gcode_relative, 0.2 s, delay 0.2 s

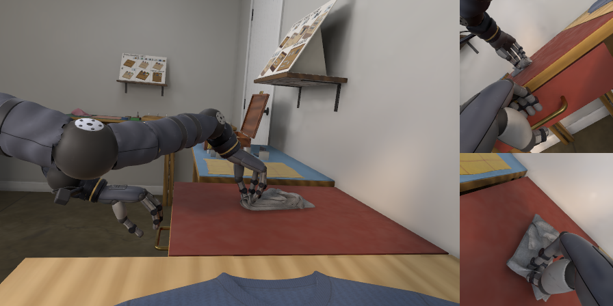R 734 -382 826, 8 -4 -100, 91 -39 9, 1, tips 15 38 125, 22 53 126, 6 54 125, -13 48 122, -27 49 109. L 493 -286 750, 43 -25 -87, -74 44 -50, 26, tips 15 -26 124, 21 -67 125, 4 -68 125, -12 -68 122, -27 -70 109. Base. Camera 187 -923 1067, 64 75 -17, 76 -64 8

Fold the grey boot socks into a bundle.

T1 G91 G1 X-36.6 Y16.6 Z-0.1 A0.0 B0.0 C0.0 S0.0
